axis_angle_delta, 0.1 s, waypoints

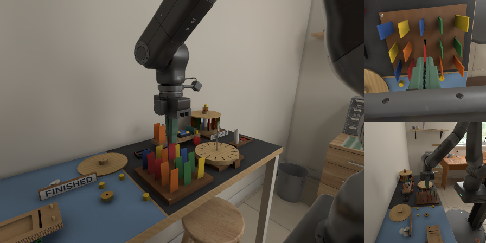R 493 56 926, 0 0 -100, -100 -1 0, 2. Base. Camera 93 339 1117, 75 -60 -28, -63 -78 0

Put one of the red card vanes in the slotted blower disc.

position: 0.5 -2.5 4.4; rotation: -0.35 -0.42 0.84 0.5; gripper: 0.0
base: 0.0 0.0 0.0
